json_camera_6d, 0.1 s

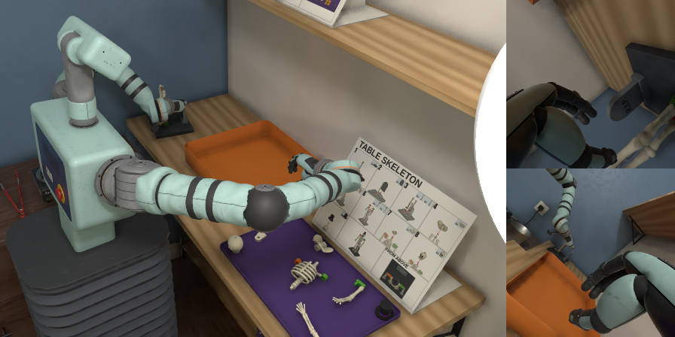R 115 21 1406, -27 45 85, -41 -85 32, 25, tips 12 21 105, 18 58 105, 3 58 105. L -306 -243 1957, -40 -29 87, -91 9 -40, 44, tips 13 -11 104, 18 -67 105, 3 -68 105. Base. Camera 1059, 2 -82 -57
{"right": {"position": [0.115, 0.021, 1.406], "rotation": [-0.871, 0.265, -0.415, -0.413, -0.851, 0.325], "gripper": 0.025, "thumb": [0.012, 0.021, 0.105], "index": [0.018, 0.058, 0.105], "middle": [0.003, 0.058, 0.105]}, "left": {"position": [-0.306, -0.243, 1.957], "rotation": [-0.040, 0.954, 0.297, -0.915, 0.085, -0.395], "gripper": 0.044, "thumb": [0.013, -0.011, 0.104], "index": [0.018, -0.067, 0.105], "middle": [0.003, -0.068, 0.105]}, "base": [0.000, 0.000, 0.000]}

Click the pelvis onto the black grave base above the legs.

{"right": {"position": [0.116, 0.021, 1.406], "rotation": [-0.871, 0.265, -0.415, -0.413, -0.851, 0.325], "gripper": 0.025, "thumb": [0.012, 0.021, 0.105], "index": [0.018, 0.058, 0.105], "middle": [0.003, 0.058, 0.105]}, "left": {"position": [-0.275, -0.238, 1.927], "rotation": [0.107, 0.970, 0.220, -0.893, 0.191, -0.408], "gripper": 0.045, "thumb": [0.013, -0.010, 0.104], "index": [0.018, -0.068, 0.105], "middle": [0.003, -0.069, 0.105]}, "base": [0.000, 0.000, 0.000]}
